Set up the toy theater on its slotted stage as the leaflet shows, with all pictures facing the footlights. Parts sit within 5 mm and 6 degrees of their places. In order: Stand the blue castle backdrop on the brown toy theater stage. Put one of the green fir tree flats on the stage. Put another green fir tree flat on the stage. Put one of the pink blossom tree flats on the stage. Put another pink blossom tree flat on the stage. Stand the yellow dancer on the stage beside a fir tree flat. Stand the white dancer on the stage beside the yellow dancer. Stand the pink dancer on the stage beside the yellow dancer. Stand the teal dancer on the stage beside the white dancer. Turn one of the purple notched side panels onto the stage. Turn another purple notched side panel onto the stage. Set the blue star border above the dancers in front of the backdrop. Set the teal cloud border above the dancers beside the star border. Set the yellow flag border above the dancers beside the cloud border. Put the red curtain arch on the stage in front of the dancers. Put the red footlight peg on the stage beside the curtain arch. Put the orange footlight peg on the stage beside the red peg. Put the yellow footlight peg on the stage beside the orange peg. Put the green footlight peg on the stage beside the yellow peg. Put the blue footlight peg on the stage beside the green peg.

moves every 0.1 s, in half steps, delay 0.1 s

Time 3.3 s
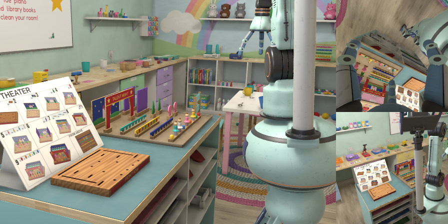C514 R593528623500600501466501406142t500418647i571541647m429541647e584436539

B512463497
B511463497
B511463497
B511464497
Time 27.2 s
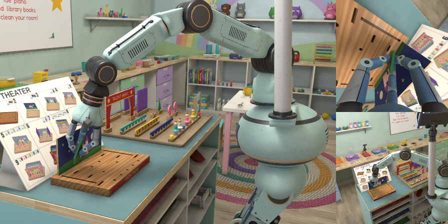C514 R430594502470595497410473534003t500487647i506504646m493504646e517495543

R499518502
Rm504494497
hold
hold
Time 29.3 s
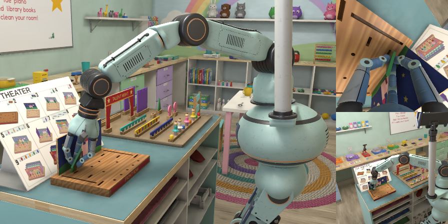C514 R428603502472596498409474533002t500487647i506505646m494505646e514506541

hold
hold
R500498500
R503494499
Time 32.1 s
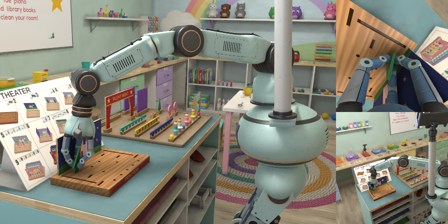C514 R428604502486599492407490536003t500487647i506505646m494505646e511514543

hold
hold
R499502502
R497502501501500503500
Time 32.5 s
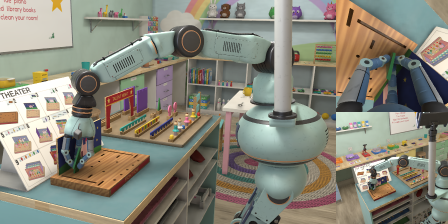C514 R428604501486599492407490536003t500487647i506505646m494505646e511514543

R497502501502500505500
R498502499503500508500
R499504502504500511500
R499506502505500513500
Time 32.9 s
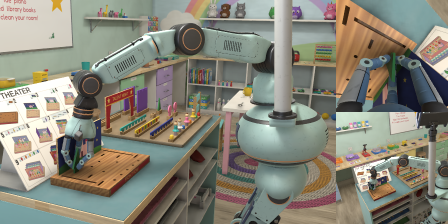C514 R428605502482598493408485536003t500487647i506505646m494505646e511513543

R500508500507500514500
R501510498505500513500
R500510500503500508500
R500508500t500507497
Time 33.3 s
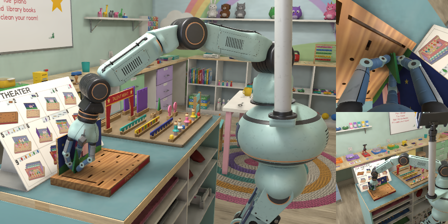C514 R428606502473596497410475535003t500488646i506505646m494505646e513508541

R500506500501500503500
hold
hold
Rt500505498i495495497m505495497
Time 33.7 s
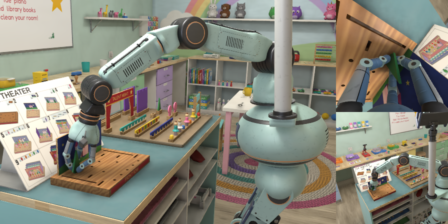C514 R428607502472596498410474535003t500488646i506506646m494506646e513508541

Rt500502499i498498499m502498499
Rt500499500i501500500m499500500
Rt500497500i503501500m497501500
Rt500494500i505502499m496502499
Rt500486500i514506499m486506499
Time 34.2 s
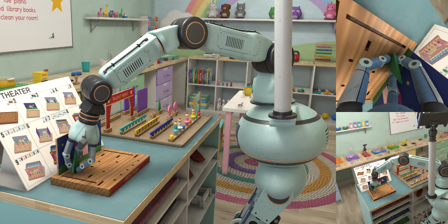C514 R428607502471596498410474535006t500487646i508507647m492507647e513508541

R500500500t500484501i514506500m487506500
Rt500485502i509504501m491504501
R500500500t500488502i503501501m497501501
R500486500t500490502
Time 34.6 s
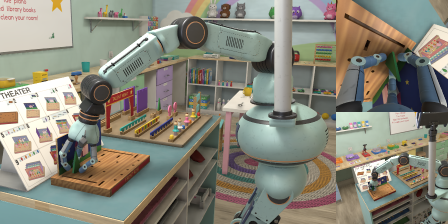C514 R428607502471596498410474535031t500476645i520512646m480512646e513507541

R500468500t500492502
R500444500t500502501
R502426501t500508500
R502408505501500498500t500509500
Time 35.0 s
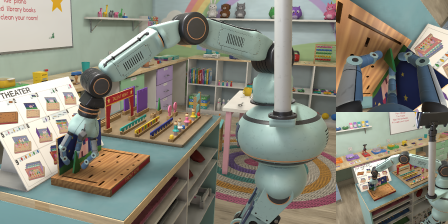C514 R428600502471596498410474535037t500468647i521512647m480512647e514503541

R504402517
R511412544499500497500
R521432572500500496500
R528454591
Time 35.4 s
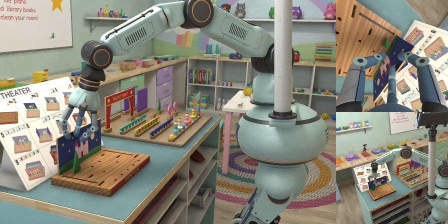C514 R429580507472596497410475535031t500476647i521512647m480512647e518489546

R529474598502500496500
R531488605502500495500
R530498607501500494500
R531504605
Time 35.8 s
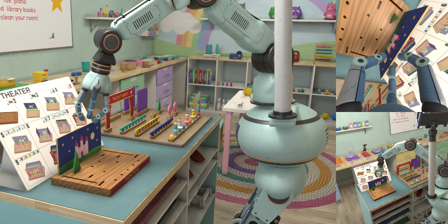C514 R435573528475597498409477535031t500477647i521512647m480512647e523474558

R531506605502502496500
R532504606502502495500
R531506605501500494500
R529506604501500494500
